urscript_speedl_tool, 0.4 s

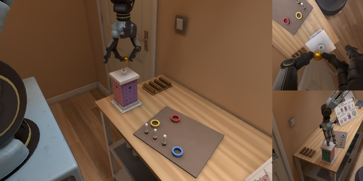R -59 368 813, 0 100 0, -100 0 8, 25, tips 0 -25 175, 30 95 176, 0 24 177, -30 94 177. Base. Camera 1474, -2 57 82, 100 3 0

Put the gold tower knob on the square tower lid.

speedl(in_tool([-0.039, 0.032, 0.057, 0.00, 0.01, 0.03]), a=5)
rq_move(237)
set_thumb([0.000, 0.000, 0.000])
set_index([0.000, 0.000, 0.000])
set_middle([0.000, 0.000, 0.000])
set_ring([0.000, 0.000, 0.000])
set_base([0.000, 0.000, 0.000])
